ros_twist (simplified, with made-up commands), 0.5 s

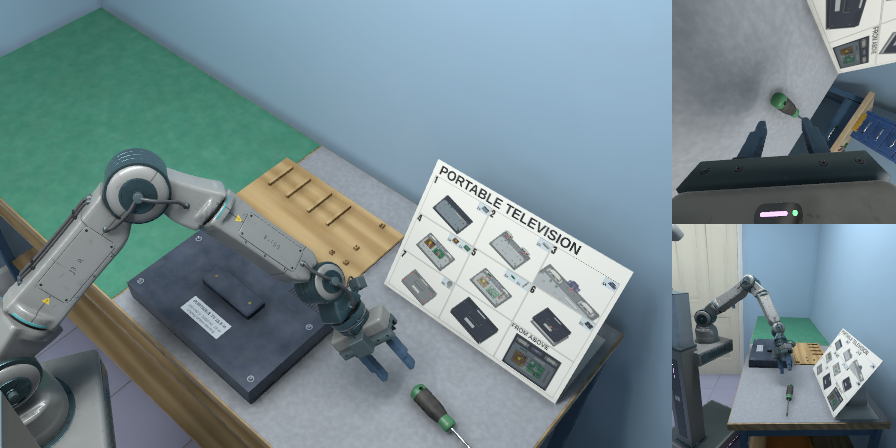R -46 -650 89, -48 -49 -73, -18 -76 63, 50. Base. Camera -691 -348 1286, 63 -19 -75, -29 -96 -1

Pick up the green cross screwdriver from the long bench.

twist: {linear: {x: -0.028, y: -0.067, z: -0.033}, angular: {x: 0.98, y: 0.91, z: 0.60}}
gripper: {position: 0.050}
cmd_vel: {linear: {x: 0.000, y: 0.000}, angular: {z: 0.000}}
